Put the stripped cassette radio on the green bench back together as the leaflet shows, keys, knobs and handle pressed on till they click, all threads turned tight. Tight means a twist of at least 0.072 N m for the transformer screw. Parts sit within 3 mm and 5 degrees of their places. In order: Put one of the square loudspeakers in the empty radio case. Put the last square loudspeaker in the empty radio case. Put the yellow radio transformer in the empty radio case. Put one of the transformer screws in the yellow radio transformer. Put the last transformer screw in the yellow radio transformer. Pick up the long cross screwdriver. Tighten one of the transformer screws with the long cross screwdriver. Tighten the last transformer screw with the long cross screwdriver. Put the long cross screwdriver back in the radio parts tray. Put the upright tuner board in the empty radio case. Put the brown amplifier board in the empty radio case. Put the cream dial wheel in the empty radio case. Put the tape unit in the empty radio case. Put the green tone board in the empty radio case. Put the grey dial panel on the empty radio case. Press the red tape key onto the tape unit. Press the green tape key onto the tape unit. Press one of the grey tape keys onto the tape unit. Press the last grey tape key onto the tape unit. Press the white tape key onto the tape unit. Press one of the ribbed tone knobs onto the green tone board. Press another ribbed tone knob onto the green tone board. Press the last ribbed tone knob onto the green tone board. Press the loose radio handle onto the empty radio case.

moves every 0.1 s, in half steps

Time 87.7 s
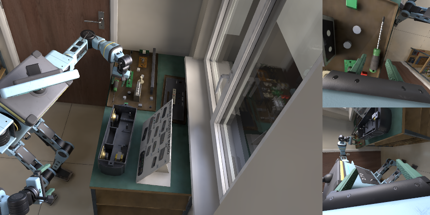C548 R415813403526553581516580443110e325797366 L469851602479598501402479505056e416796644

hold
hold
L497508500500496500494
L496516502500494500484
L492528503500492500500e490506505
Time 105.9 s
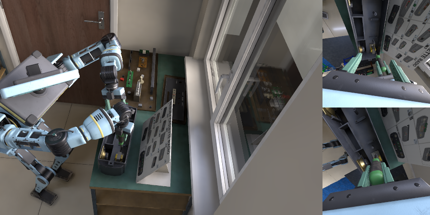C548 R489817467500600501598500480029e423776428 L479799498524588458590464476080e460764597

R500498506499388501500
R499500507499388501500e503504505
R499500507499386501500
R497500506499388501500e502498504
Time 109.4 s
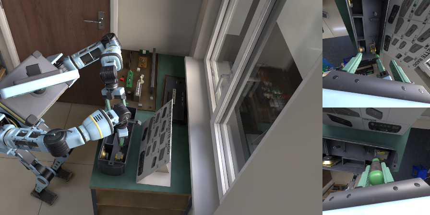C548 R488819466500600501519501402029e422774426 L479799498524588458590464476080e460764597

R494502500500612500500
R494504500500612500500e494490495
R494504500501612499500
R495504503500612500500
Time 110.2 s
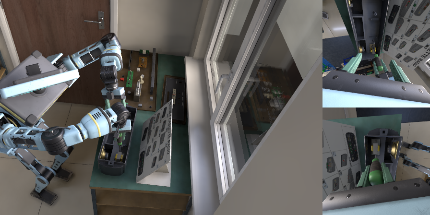C548 R486819468501600500400501496029e421770425 L479799498524588458590464476080e460763597

R499504504500592500500e498488509
R499504501500544500500
hold
hold
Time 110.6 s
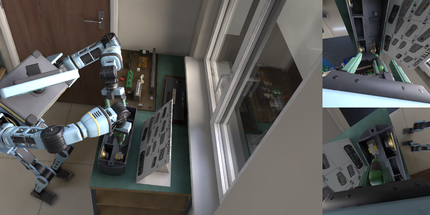C548 R486819468502600500404502526029e420768426 L479799498524588458590464476080e460763597

R500496500500500503500
R500490500500492503500
R499488499499452501500
R500492497499410501500
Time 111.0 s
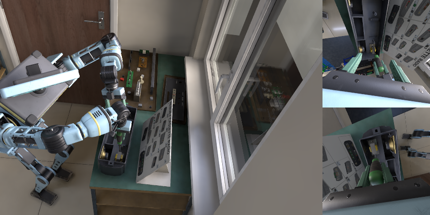C548 R486817468501600500400501502029e421768427 L479799498524588458590464476080e460763597

R501496496499392501500e501508496
R501498496501388501500
R503500497501388501500
R503500497500388503500e501508501
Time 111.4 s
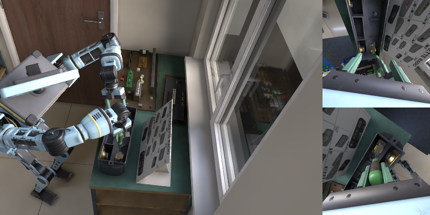C548 R486817467501600501424501435029e421771425 L479799498524588458590464476080e460763597

R505498497499386501500
R506498500500388500500
R506500500499388501500e503510505
R506500500499386501500
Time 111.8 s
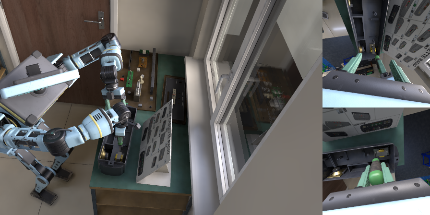C548 R488817466500600501509501400029e422773426 L479799498524588458590464476080e460764597

R504498501499386501500
R504500501499388501500e503504508
R504500504500388503500
R503498505501388501500
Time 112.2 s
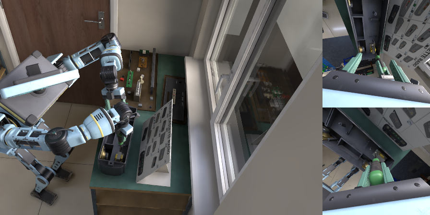C548 R489817467499600501581502441029e423775428 L479799498524588458590464476080e460763597

R502500504500388500500e504506504
R502500504499388501500
R500500506499386501500e502502507
R499500507499386501500
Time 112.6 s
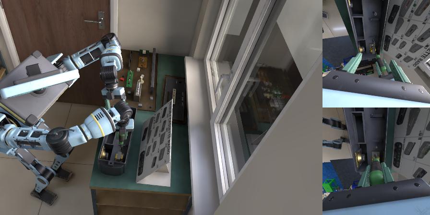C548 R489817468499600500597501522029e424776430 L479799498524588458590464476080e460764597

R499498504500388500500
R497500503500388503500e500502500
R496500502500388503500
R496500504500386500500
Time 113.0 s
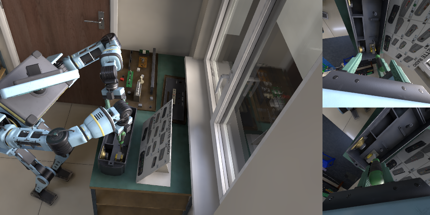C548 R488817469499600500548501588029e424777430 L479799498524588458590464476080e460764597

R495500503500386500500e500500492
R494500500499396501500
R497500500499436501500
R500504500501476501500
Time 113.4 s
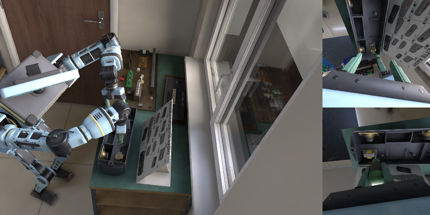C548 R487817469500600499489501599029e424778428 L479799498524588458590464476080e460763597

hold
R500502500500500500500
hold
hold
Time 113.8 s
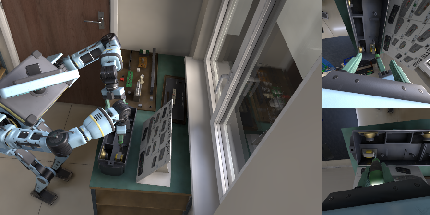C548 R487818469500600500488500599029e424778428 L479799498524588458590464476080e460763597

R500502500
R500506500500504500500
R501508499500524500500
R501506499500548500500
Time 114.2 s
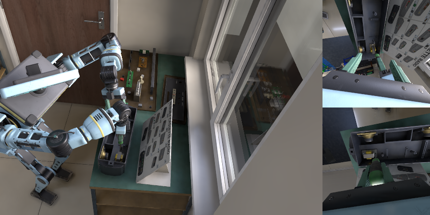C548 R488818469500600500501500600029e424778428 L479799498524588458590464476080e460763597

R503506500500580500500e499494504
R506504500501604499500
R504502498501616499500
R504502498500618497500
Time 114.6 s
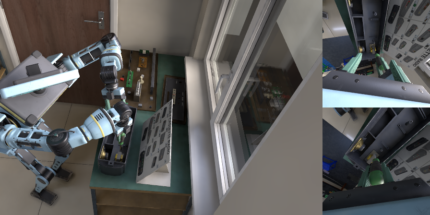C548 R488819468499600499571501571029e424778429 L479799498524588458590464476080e460763597

R504502496501618499500e500498500
R504502496501618499500
R501502496501618499500e497496495
R500502494500618497500
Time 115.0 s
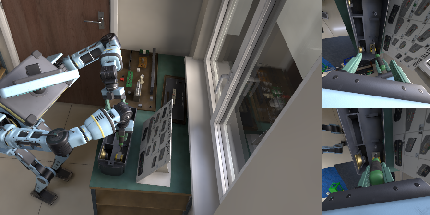C548 R489819468499600500600501501029e424777429 L479799498524588458590464476080e460763597

R500502494501616499500e495494490
R498502496501612499500
R497502497500612497500
R496502496500612500500e494490492
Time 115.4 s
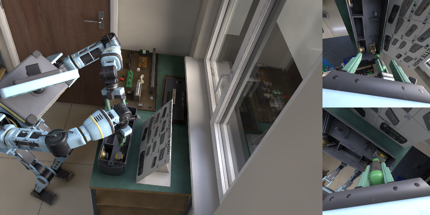C548 R488819467500600501558501418029e423776427 L479799498524588458590464476080e460763597

R496502496501612499500
R494502497500612500500
R496502499500612500500
R494502500500614500500e496490496
